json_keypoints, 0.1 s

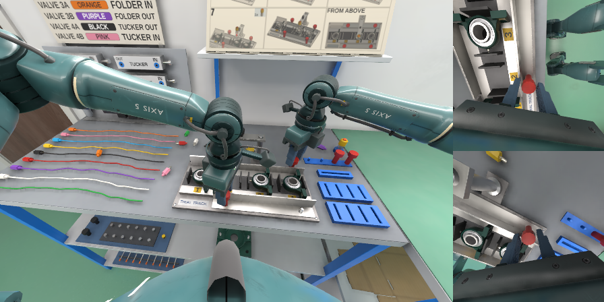R 469 -210 67, 0 0 -100, 58 -82 0, 33. L 344 4 67, 0 0 -100, -92 38 0, 34. Base. Head 0 41. Camera 113 0 411, 75 0 -66, 0 -100 0
{"right": {"points": [469.2, -210.1, 187.1, 453.9, -188.2, 67.1, 484.7, -231.6, 67.1]}, "left": {"points": [345.0, 4.2, 186.8, 319.5, 14.0, 66.8, 369.4, -6.5, 66.7]}, "base": [0.0, 0.0, 0.000], "head": [0.000, 0.720]}

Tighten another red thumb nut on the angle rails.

{"right": {"points": [469.2, -210.2, 187.1, 454.0, -188.3, 67.1, 484.7, -231.8, 67.1]}, "left": {"points": [344.8, 4.2, 186.7, 319.5, 14.0, 66.8, 369.4, -6.6, 66.7]}, "base": [0.0, 0.2, 0.000]}
